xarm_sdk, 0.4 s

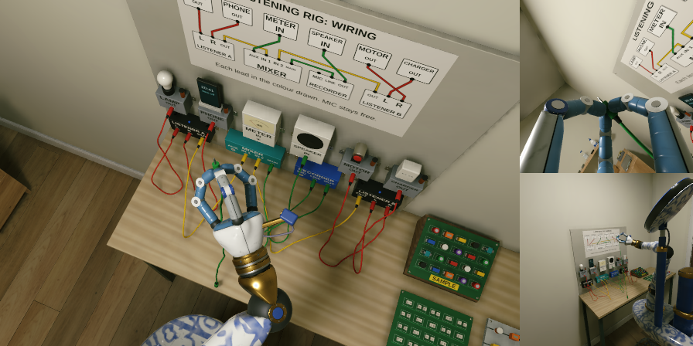R 430 71 626, 66 66 37, 26 26 -93, 7, tips 0 -9 130, 12 5 133, -11 5 133. Base. Camera 199 -92 1282, 35 13 -93, 38 -92 1
arm.set_servo_cartesian([430.4, 71.4, 625.8, -68.3, -0.2, -45.1])
arm.set_gripper_position(41)
arm.move_thumb(0.0, -9.1, 129.9)
arm.move_index(12.2, 4.6, 133.1)
arm.move_middle(-11.1, 4.8, 133.1)
base.move(0.0, 0.0, 0.0)

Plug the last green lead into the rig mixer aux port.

arm.set_servo_cartesian([433.4, 72.4, 669.5, -68.3, -0.2, -45.7])
arm.set_gripper_position(0)
arm.move_thumb(0.0, -8.6, 130.6)
arm.move_index(1.2, 1.6, 125.1)
arm.move_middle(-1.2, 3.5, 126.2)
